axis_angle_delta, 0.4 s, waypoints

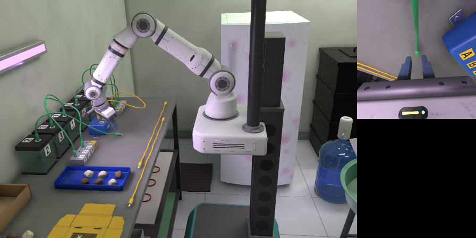R 571 31 861, -22 -27 -94, 79 -62 0, 21. Base. Camera 7 1367 1518, 17 -90 -41, -99 -16 -5

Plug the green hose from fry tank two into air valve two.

position: -0.8 -1.4 -3.8; rotation: -0.86 0.42 0.29 1.2
base: 0.0 0.0 0.0
